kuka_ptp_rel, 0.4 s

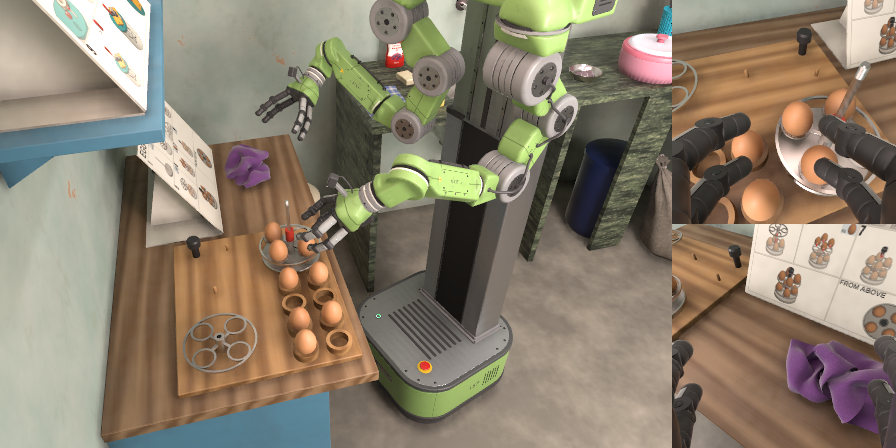R joints 70 -48 56 113 104 -127 75, 358 -347 162, 81 21 -55, 25 -97 0, 126, tips 18 -74 147, 18 74 147, -18 74 147, -18 -74 147. L joints 2 -44 69 92 58 -89 80, 514 82 148, 63 -49 -60, -62 -79 0, 48, tips 18 32 147, 18 -32 146, -18 -32 147, -18 32 147. Torso joints 680. Base. Camera 930 852 884, -41 -65 -63, -84 54 -1

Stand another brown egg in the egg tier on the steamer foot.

L: PTP_REL {A1 0.03, A2 -2.28, A3 -6.47, A4 2.40, A5 -8.79, A6 13.97, A7 -1.64}
L: GRIP(48.2)
